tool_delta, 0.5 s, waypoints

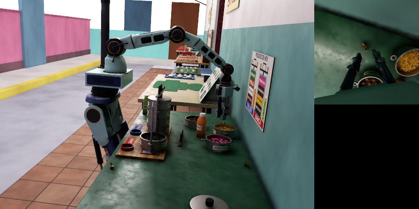R 415 481 1694, -1 100 0, 40 1 -92, 40. Base. Camera 548, 1 25 97, 100 -5 0

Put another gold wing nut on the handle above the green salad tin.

R516501511500501485500 B500500500
